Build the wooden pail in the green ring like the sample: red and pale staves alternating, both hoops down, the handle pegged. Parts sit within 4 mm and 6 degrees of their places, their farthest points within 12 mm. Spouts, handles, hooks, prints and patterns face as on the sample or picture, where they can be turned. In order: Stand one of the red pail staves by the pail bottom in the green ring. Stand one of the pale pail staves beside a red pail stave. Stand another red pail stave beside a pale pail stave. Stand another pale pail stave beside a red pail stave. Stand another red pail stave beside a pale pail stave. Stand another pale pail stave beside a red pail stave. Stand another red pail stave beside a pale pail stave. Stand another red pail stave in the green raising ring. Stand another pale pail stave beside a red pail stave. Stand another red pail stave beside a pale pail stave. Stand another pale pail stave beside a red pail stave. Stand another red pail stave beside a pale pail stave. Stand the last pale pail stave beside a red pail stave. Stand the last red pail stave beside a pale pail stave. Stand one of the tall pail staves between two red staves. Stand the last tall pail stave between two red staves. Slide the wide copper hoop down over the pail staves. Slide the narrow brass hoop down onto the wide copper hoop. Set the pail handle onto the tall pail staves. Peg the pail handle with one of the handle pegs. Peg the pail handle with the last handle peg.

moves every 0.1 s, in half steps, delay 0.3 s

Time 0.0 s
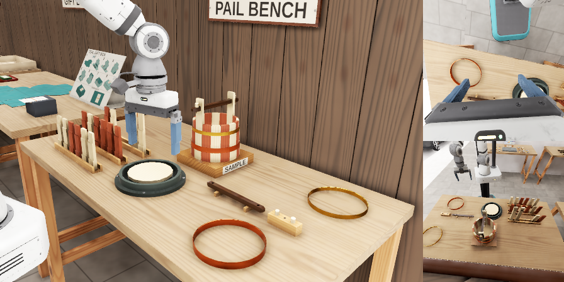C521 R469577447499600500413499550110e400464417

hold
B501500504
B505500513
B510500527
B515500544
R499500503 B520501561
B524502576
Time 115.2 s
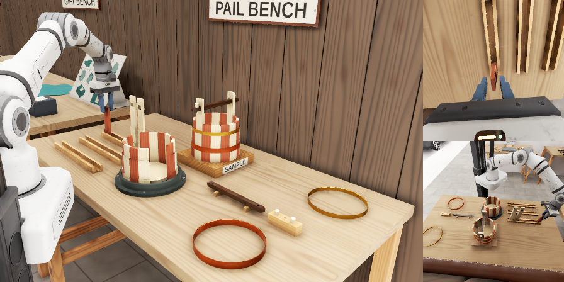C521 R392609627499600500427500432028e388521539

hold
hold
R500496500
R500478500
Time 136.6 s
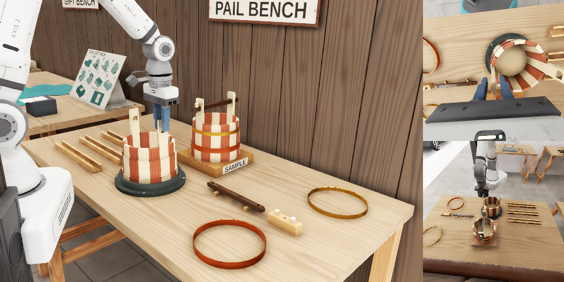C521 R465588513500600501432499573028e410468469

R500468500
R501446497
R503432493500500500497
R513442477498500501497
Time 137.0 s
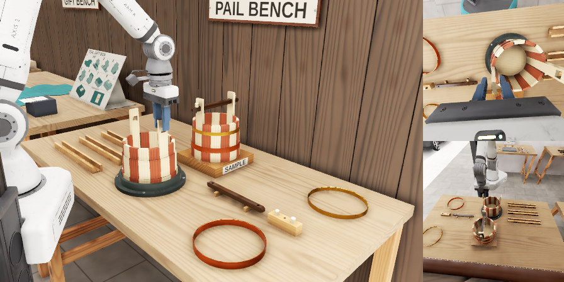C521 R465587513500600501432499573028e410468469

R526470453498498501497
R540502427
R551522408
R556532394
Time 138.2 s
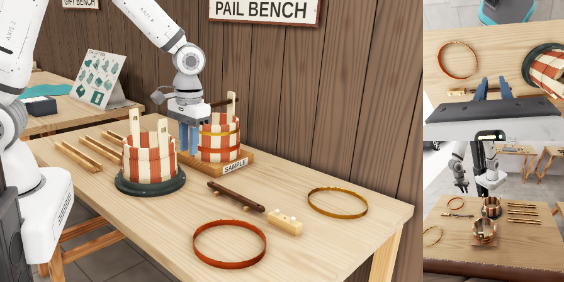C521 R489592471499600501430498572025e420470456

R524612457
R520594462
R515570473
R507540486
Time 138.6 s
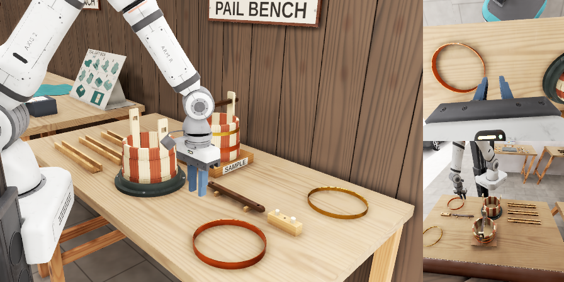C521 R494616461499600500429499571025e439480455

hold
R502502499
hold
R500500500
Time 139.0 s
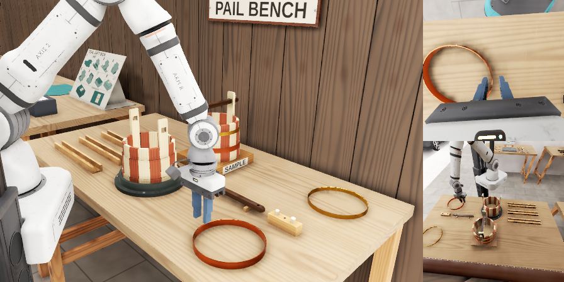C521 R497629456499600500429499571025e451489453

R500506500500498500500
R502520499500494500500
R503530498500494500500
R502532499500494500500
R502524499500494500475
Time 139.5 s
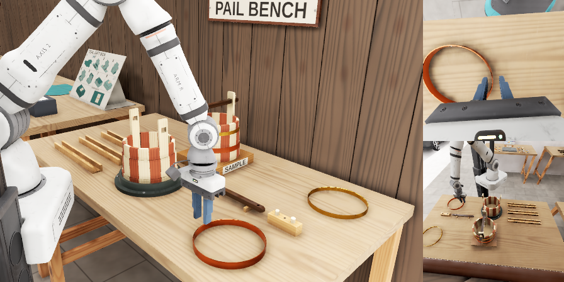C521 R497629456500600500429500571025e452490453

hold
hold
hold
hold
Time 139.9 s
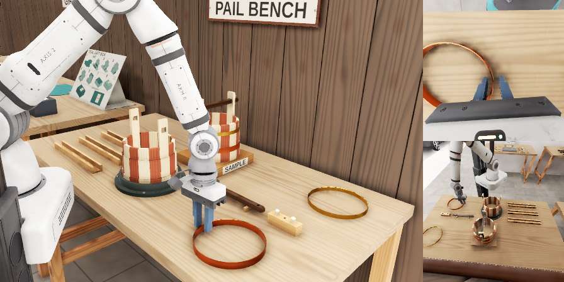C521 R497635456499600500426500567025e456494453

hold
R500488500
R500466500
R498432501
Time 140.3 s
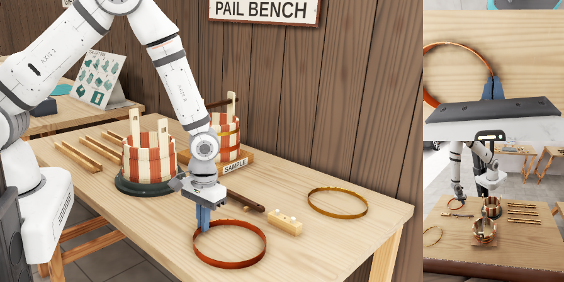C521 R497636456499600500426500567002e456494453

R495400503499498498500
R484384516499488498500
R461388536500472500500
R442400554498460501500
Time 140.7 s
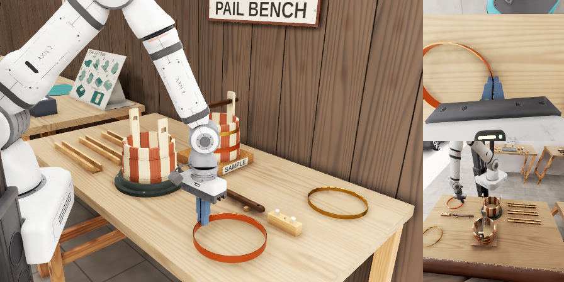C521 R497629456499600500426499567002e452489452

R431408566500452500500
R426414569500448500500
R424416570500446500500
R424416570500446500500
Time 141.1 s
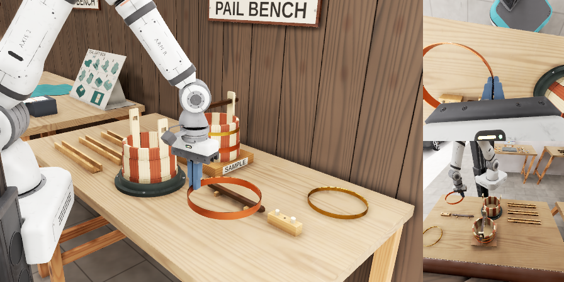C521 R490606462499600500415500553002e432475454

R426416572500446500500
R426416572500448500500
R424416570500448500500
R421428575500444500500
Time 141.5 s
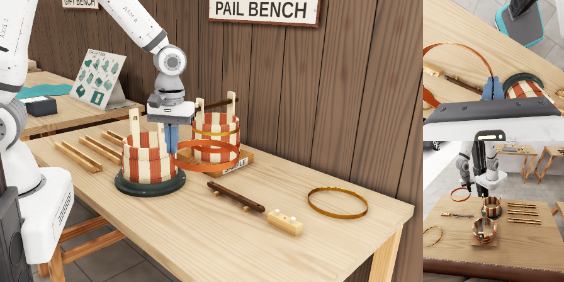C521 R475589477500600500402500518002e410466457

R415450582501440502500
R413480585501438502500
R413506585501438502500
R422520574501446502500
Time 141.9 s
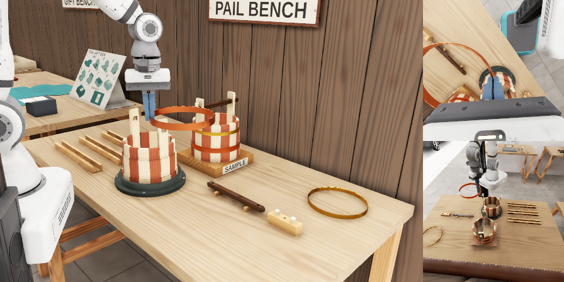C521 R459572491500600499402500479002e391463453

R442520556503460501500
R467514534502476499500
R486506515502490499500
hold
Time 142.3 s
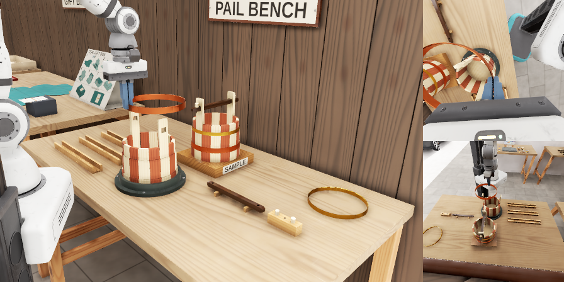C521 R441571508499600499420499440002e387462452

hold
hold
R503512501501500502500
R506526501
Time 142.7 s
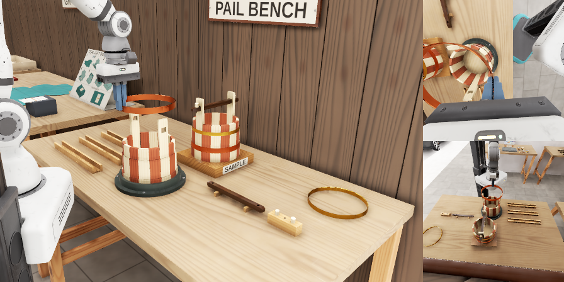C521 R436573512500600500427499432002e387462453

R503534501
R500534500500500500500
R500540500
R501552502
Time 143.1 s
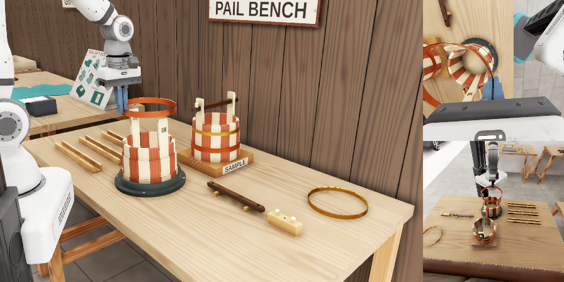C521 R437577512498600500427499432002e389463455

R501564502
R500568500
R499560498
R500546500
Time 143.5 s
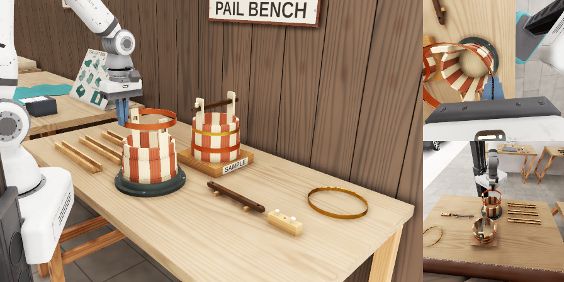C521 R437587512498600499427498432002e393463460

R500532500
R500524500
R500514500
hold
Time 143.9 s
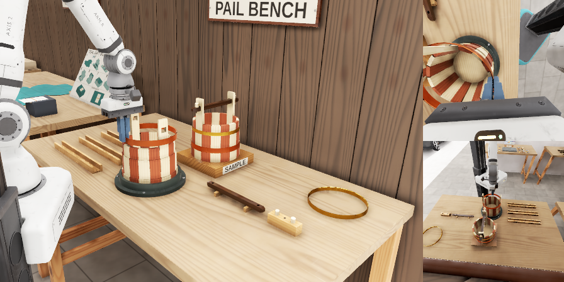C521 R437598512498600499427498432002e401466468

hold
hold
R502498499
R501498497500500500513
hold
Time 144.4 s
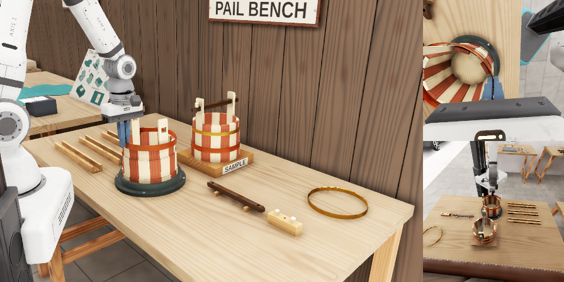C521 R437601512498600499427498432002e403467471

hold
hold
hold
hold
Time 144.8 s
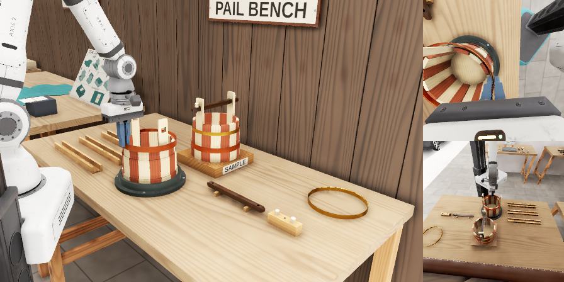C521 R437601512498600499427498432009e403467471

R500498500
R500486500500506500500
R501472502500516500540
R501462502500538500540
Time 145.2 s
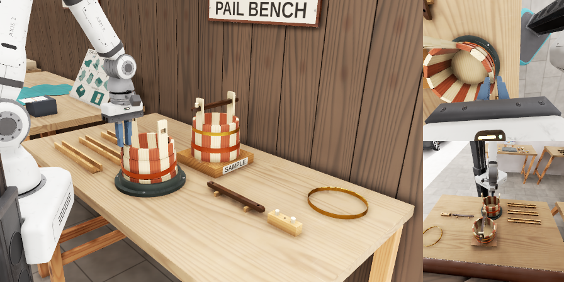C521 R437601512498600499427498432015e403467471

R503460501499564498540
R503458501499586498540
R501454502499598498540
R501450502500602500540
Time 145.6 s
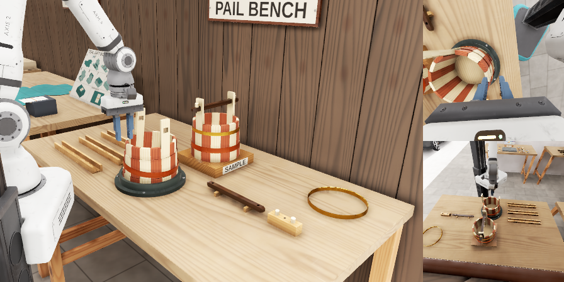C521 R437595512498600500415498447030e400465467

R503450501500604500540
R504450502499602498540
R502454503499594498539
R501466502500574500500
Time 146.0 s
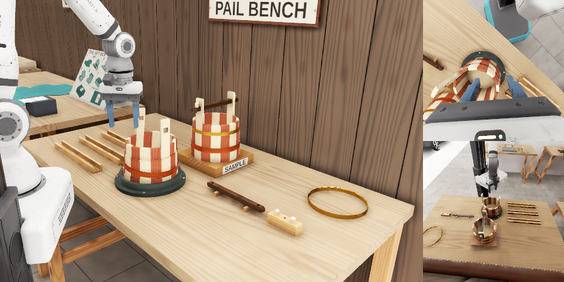C521 R438585512499600500401499514066e394464461

R501476502502550499500
R501488502500526500500
R500496500
hold
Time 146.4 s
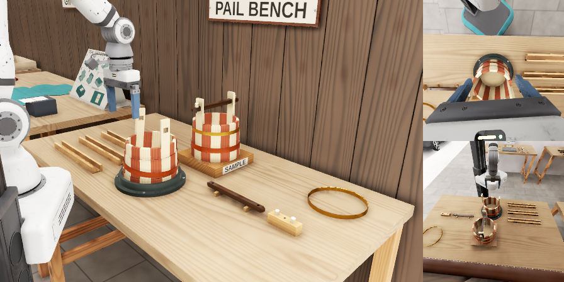C521 R438577513499600500427500568102e390463456

hold
R498492511498514494460
R496482522495532489460
R492474539492554481460
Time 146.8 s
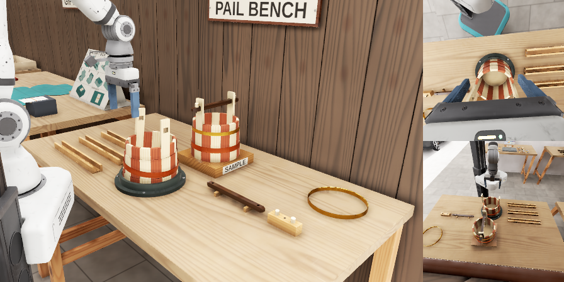C521 R438576513499600500432500573109e389463456

R491472552492572474460
R488482561495582467461
R487494562497584463500
R487504562502586460500
